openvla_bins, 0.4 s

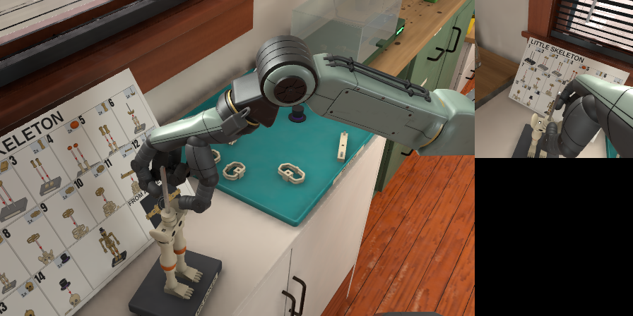R -99 67 706, -19 92 34, -87 -32 37, 17, tips 22 31 128, 23 82 130, 8 52 87, -13 49 76. Camera 694, 0 -78 -63

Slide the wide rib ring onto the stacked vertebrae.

137 115 137 129 117 119 65 128 121 129 127 135 128 128 128 129 128 127 130
